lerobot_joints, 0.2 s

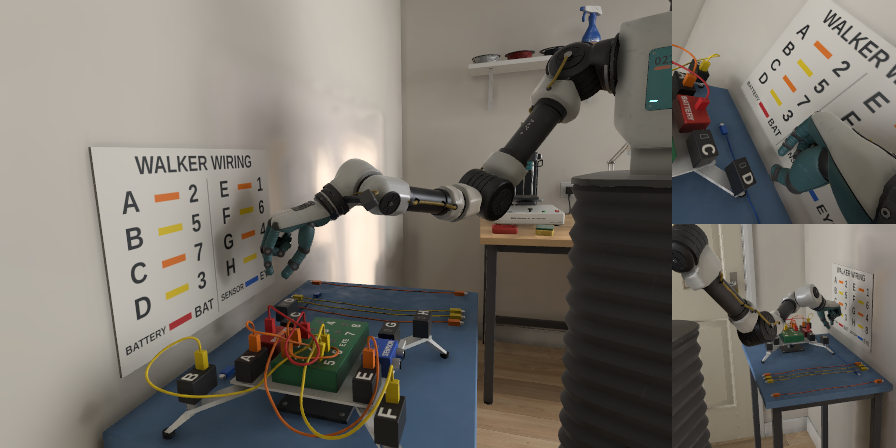R joints 30 20 69 -4 -47 21, 635 -465 133, 28 -20 -94, 87 -35 34, 5, tips 15 32 124, 16 61 126, 7 43 74, -10 40 66, -21 39 59. Torso joints 399. Base. Camera 1026 111 324, -67 -72 -16, -73 69 -4
{"j1.pos": 30.3, "j2.pos": 20.4, "j3.pos": 69.2, "j4.pos": -4.3, "j5.pos": -46.6, "j6.pos": 21.4, "grip.pos": 5, "thumb_x.pos": 15.4, "thumb_y.pos": 32.3, "thumb_z.pos": 124.1, "index_x.pos": 15.8, "index_y.pos": 61.2, "index_z.pos": 125.5, "middle_x.pos": 6.6, "middle_y.pos": 43.2, "middle_z.pos": 74.0, "ring_x.pos": -9.6, "ring_y.pos": 40.1, "ring_z.pos": 65.5, "little_x.pos": -21.4, "little_y.pos": 39.4, "little_z.pos": 59.1, "t1.pos": 399.0, "forward.pos": 0.0, "left.pos": 0.0, "turn_left.pos": 0.0}

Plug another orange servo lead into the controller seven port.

{"j1.pos": 28.0, "j2.pos": 22.8, "j3.pos": 71.5, "j4.pos": -0.5, "j5.pos": -46.0, "j6.pos": 11.0, "grip.pos": 6, "thumb_x.pos": 15.8, "thumb_y.pos": 32.5, "thumb_z.pos": 124.1, "index_x.pos": 15.7, "index_y.pos": 61.3, "index_z.pos": 125.6, "middle_x.pos": 6.6, "middle_y.pos": 43.1, "middle_z.pos": 73.9, "ring_x.pos": -9.7, "ring_y.pos": 40.1, "ring_z.pos": 65.2, "little_x.pos": -21.3, "little_y.pos": 39.5, "little_z.pos": 59.3, "t1.pos": 399.1, "forward.pos": 0.0, "left.pos": -0.2, "turn_left.pos": 0.0}
